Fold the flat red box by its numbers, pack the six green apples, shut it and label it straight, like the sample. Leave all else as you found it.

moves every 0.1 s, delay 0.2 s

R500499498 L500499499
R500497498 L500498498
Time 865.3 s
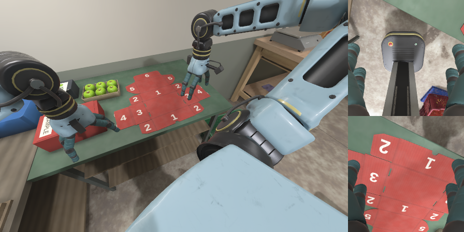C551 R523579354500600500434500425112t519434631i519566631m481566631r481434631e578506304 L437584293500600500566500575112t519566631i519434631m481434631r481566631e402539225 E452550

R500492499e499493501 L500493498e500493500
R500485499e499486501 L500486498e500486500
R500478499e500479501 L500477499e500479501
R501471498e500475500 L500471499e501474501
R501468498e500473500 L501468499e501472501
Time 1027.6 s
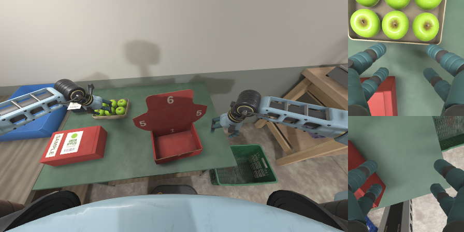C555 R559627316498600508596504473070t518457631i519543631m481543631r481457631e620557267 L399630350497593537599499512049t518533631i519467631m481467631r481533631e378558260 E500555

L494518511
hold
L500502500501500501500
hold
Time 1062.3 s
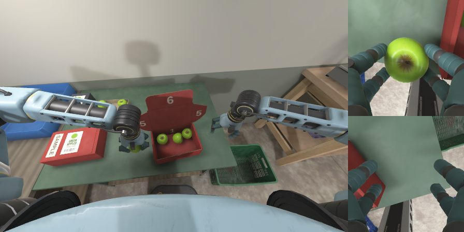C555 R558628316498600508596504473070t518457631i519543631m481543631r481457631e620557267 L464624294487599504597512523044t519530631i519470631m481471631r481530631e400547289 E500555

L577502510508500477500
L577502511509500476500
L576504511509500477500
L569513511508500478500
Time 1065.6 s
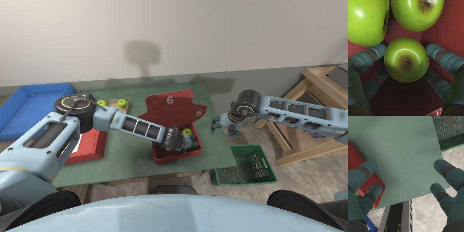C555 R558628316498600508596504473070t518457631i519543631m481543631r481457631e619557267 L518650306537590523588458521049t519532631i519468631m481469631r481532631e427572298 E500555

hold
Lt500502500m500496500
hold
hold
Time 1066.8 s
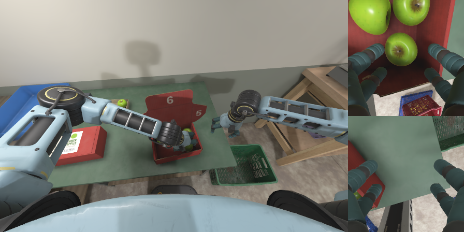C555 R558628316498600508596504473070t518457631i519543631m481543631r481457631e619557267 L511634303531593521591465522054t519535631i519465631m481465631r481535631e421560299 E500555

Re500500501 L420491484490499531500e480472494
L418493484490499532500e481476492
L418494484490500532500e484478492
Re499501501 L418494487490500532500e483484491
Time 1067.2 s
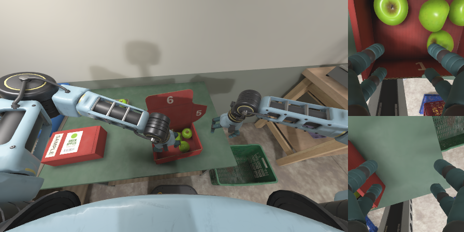C555 R558627316498600508596504473070t518457631i519543631m481543631r481457631e620556267 L485629297499599512597498525054t519535631i519465631m481465631r481535631e413550297 E500555

L417495492491500531500e483485490
L418497503494499529500i500501500m500501500e480490488
L420499516497500524500
L426501532501500519500
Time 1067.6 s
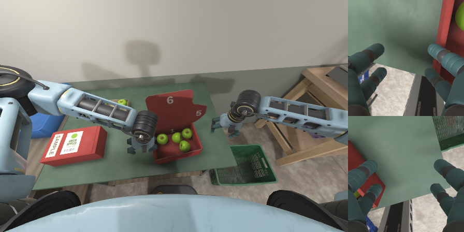C555 R558628316498600508596504473070t518457631i519543631m481543631r481457631e620557267 L456629295465594502591533523054t519535631i519465631m481465631r481535631e406545293 E500555

L433502546504501513500
L440503556507502508500e475504480
L445504563510503504500e475511479
L448505566511503502500t500499500m500501500r500499500e478515481
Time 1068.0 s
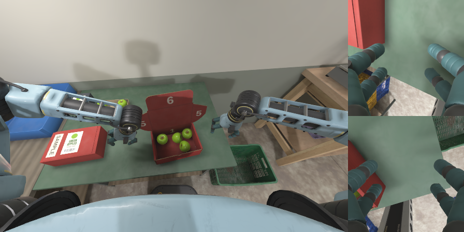C555 R559628316498600508596504473070t518457631i519543631m481543631r481457631e620557267 L433629308450587505585547524053t519535631i519466631m481465631r481535631e397544286 E500555

L448505567512503502500
L449506567512503502500
L449505568512503501500
L450505568512504501500
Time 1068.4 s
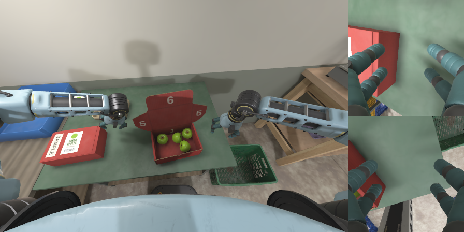C555 R559628316498600508596504473070t518457631i519543631m481543631r481457631e620557267 L416631331449585516585546528052t519534631i519466631m481466631r481534631e391548281 E500555

L449504568512504501500
L450506567512504501500i500501500
L450509565511503501500
L456514555509503501500
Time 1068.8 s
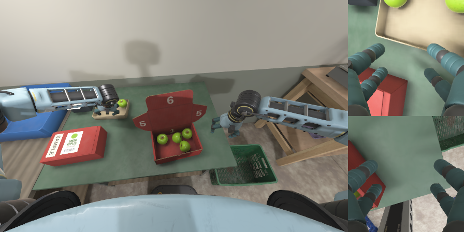C555 R559628316498600508596504473070t518457631i519543631m481543631r481457631e620557267 L399633355449582528585543530052t519534631i519466631m481466631r481534631e392551282 E500555

L465518539507502501500
L477517523
L488511510
hold
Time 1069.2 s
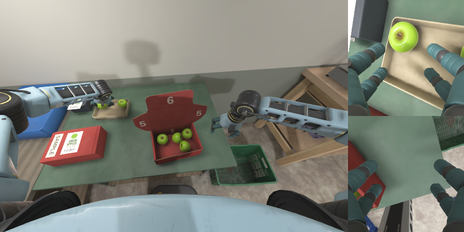C555 R559628316498600508596504473070t518457631i519543631m481543631r481457631e620557266 L387638370449579535586541532052t519534631i519466631m481466631r481534631e397556286 E500555

L498500500501501500500
hold
hold
L501494497495508501500
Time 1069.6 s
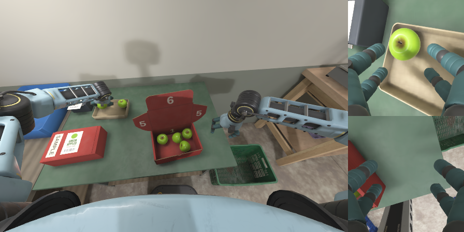C555 R559628316498600508596504473070t518457631i519543631m481543631r481457631e620557266 L385640371450578536586541532052t519534631i519466631m481466631r481534631e398557287 E500555

L502488495490515503500
L500487495485522504500
L498491496484524504500
L494500500487519503500
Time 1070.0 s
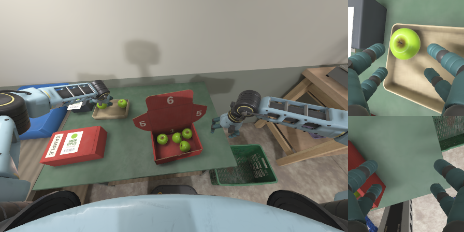C555 R559628316498600508596504473070t518457631i519543631m481543631r481457631e620557266 L386637370453581536588545515052t519534631i519466631m481466631r481534631e396555285 E500555

L492508503492511502500
L494509503
hold
hold
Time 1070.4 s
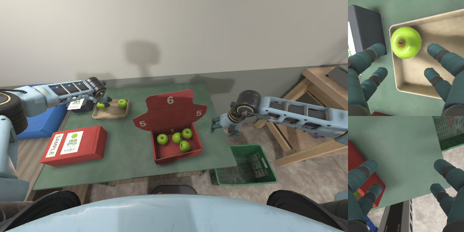C555 R559628316498600508596504473070t518457631i519543631m481543631r481457631e620557266 L384639371456583533588548495052t519534631i519466631m481466631r481534631e397556286 E500555

L500499499
hold
hold
L495512503500500501500
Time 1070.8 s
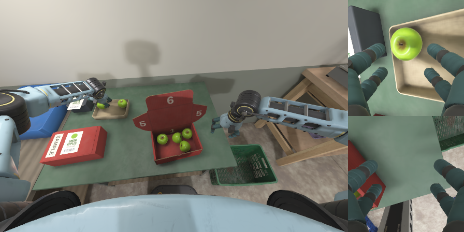C555 R559628316498600508596504473070t518457631i519543631m481543631r481457631e620557266 L383639371456583533588548495052t519534631i519466631m481466631r481534631e397556286 E500555

L489523507500500502500
L486528509
L487525509
L490519507
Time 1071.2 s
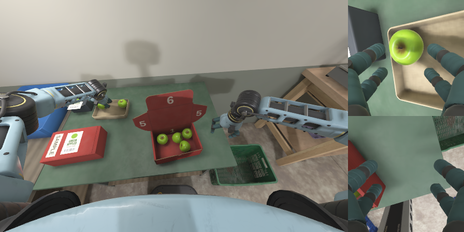C555 R559628316498600508596504473070t518457631i519543631m481543631r481457631e620557266 L380645373455583533587549494052t519534631i519466631m481466631r481534631e401561289 E500555

L492514505
hold
L498503500
hold
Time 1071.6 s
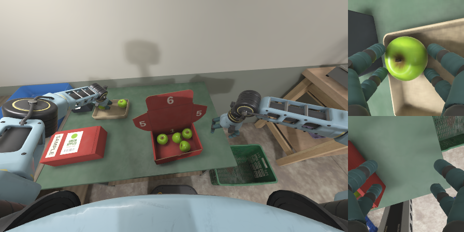C555 R559628316498600508596504473070t518457631i519543631m481543631r481457631e620557266 L377651376455583533587549494052t519534631i519466631m481466631r481534631e406567291 E500555

Lt500495500i500505500m500505500r500495500
hold
Li500505500m500505500
Lt500501500i500499500m500505500r500495500
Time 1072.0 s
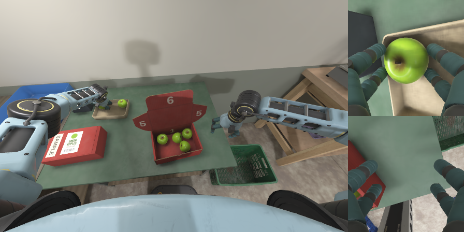C555 R559628316498600508596504473070t518457631i519543631m481543631r481457631e620557266 L377651376455583533587550494047t519532631i519468631m481468631r481531631e406567291 E500555

Lm500506500r500495500
Lt500499500i500502500m500502500r500499500
Lt500495499i500508499m500507498r500494499
Lt500491499i500513498m500513497r500489498
Lt500490498i500515497m500515496r500486497
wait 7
L502499498
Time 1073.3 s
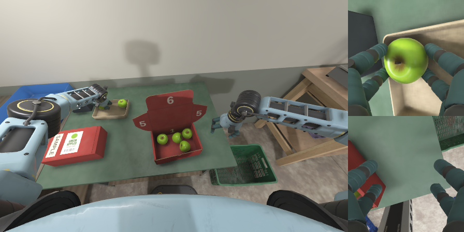C555 R559628316498600508596504473070t518457631i519543631m481543631r481457631e620557266 L377651376455583533587550494044t519530631i519470631m481470631r481528631e406567291 E500555

hold
hold
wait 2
L507483493
L514466487e476466490
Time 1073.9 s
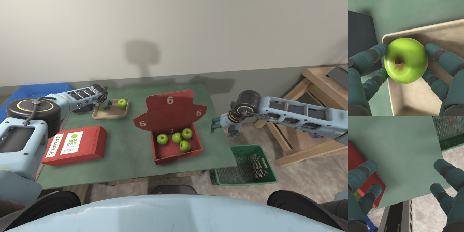C555 R559628316498600508596504473070t518457631i519543631m481543631r481457631e620557266 L378651376455583533587550494044t519530631i519470631m481470631r481528631e406567291 E500555

L516447484e470456486
L516438480500499500500e470457481
L525446466499497501500e471469477
L537462451498496502500e473479474
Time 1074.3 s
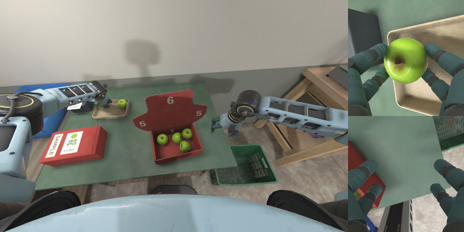C555 R559628316498600508596504473070t518457631i519543631m481543631r481457631e620557266 L382639372455583534587550494044t519530631i519470631m481470631r481528631e397554286 E500555

L547478439497495502500e479488478
L551487433497494502500e487491485
L553493431497493503500
L553495430497493503500
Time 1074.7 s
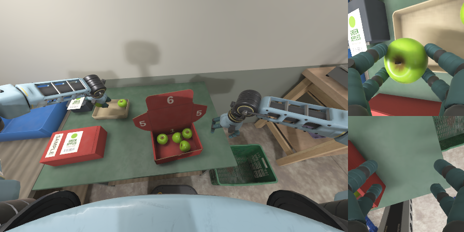C555 R559627316498600508596504473070t518457631i519543631m481543631r481457631e620557266 L394627357452582530586551497044t519530631i519470631m481470631r481528631e388548277 E500555

L554496429496494503500
L553496429496494502500
L553496429496493502500
L553496430496493502500e520501522
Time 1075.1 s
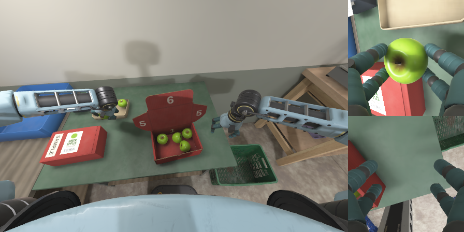C555 R559627316498600508596504473070t518457631i519543631m481543631r481457631e620557267 L412626333447581525584554502044t519530631i519470631m481470631r481528631e387547277 E500555

L554496430496493502500e528500529
L556496433496493502500e539504535
L562497440497493501500e549506540
L568499449497493499500e565499543
